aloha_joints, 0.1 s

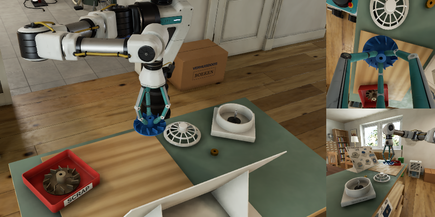R joints 110 61 -91 116 -80 97 -114, 442 -219 125, 0 -1 -100, 98 -19 1, 20, tips 0 -15 198, 14 9 199, -15 9 200. Torso joints 258. Camera 1292 -591 826, -73 36 -58, 40 91 6
[1.924, 1.060, -1.597, 2.022, -1.403, 1.685, -1.984, 0.12, 0.000, -0.015, 0.198, 0.014, 0.009, 0.199, -0.015, 0.009, 0.200, 0.258]

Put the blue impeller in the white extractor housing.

[1.903, 0.897, -1.579, 2.006, -1.386, 1.659, -1.967, 0.03, 0.000, 0.007, 0.190, -0.014, -0.006, 0.186, 0.015, -0.010, 0.185, 0.258]
